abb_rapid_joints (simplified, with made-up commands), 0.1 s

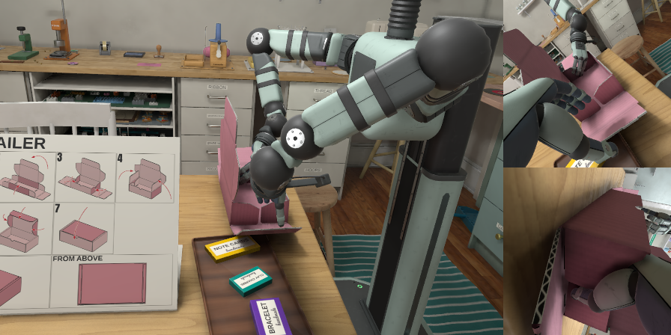R joints 96 29 21 127 -44 33 -166, 407 -49 759, 74 11 -66, -11 99 5, 0, tips 12 32 104, 18 42 105, 3 41 103, -11 40 101. L joints 141 58 7 108 14 -52 -113, 366 272 853, -22 -18 -96, -12 98 -16, 62, tips 13 -2 104, 18 -76 105, 3 -76 105, -10 -77 102. Torso joints 658. Base. Camera 514 985 1271, -12 -90 -41, -99 10 6
T_ROB_R: MoveAbsJ [95.9,29.0,20.7,126.8,-44.0,33.4,-165.7], v10, fine, tool0;
T_ROB_R: g_MoveTo 0.0;
T_ROB_R: Set_thumb [12.0,31.9,103.9];
T_ROB_R: Set_index [18.1,41.8,105.4];
T_ROB_R: Set_middle [3.4,41.2,103.4];
T_ROB_R: Set_ring [-11.0,39.6,101.1];
T_ROB_L: MoveAbsJ [141.4,57.9,6.7,108.0,13.7,-52.2,-112.6], v10, fine, tool0;
T_ROB_L: g_MoveTo 61.8;
T_ROB_L: Set_thumb [12.9,-2.1,104.2];
T_ROB_L: Set_index [17.6,-76.4,105.5];
T_ROB_L: Set_middle [3.0,-76.4,105.2];
T_ROB_L: Set_ring [-10.3,-77.0,102.2];
Set_torso [657.7];
Set_base [0.0,0.0,0.0];

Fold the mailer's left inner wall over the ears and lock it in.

T_ROB_R: MoveAbsJ [93.8,28.9,20.7,124.9,-45.1,32.1,-167.2], v100, fine, tool0;
T_ROB_R: Set_thumb [17.5,63.0,86.5];
T_ROB_R: Set_index [14.6,19.8,93.7];
T_ROB_R: Set_middle [3.8,36.6,100.3];
T_ROB_R: Set_ring [-10.0,36.1,99.4];
T_ROB_L: MoveAbsJ [144.6,59.1,-1.6,106.2,13.5,-48.9,-122.8], v400, fine, tool0;
T_ROB_L: Set_thumb [12.8,-1.5,104.2];
T_ROB_L: Set_index [17.6,-76.6,105.5];
T_ROB_L: Set_middle [2.9,-76.3,105.2];
T_ROB_L: Set_ring [-10.3,-77.3,102.2];
Set_torso [656.8];
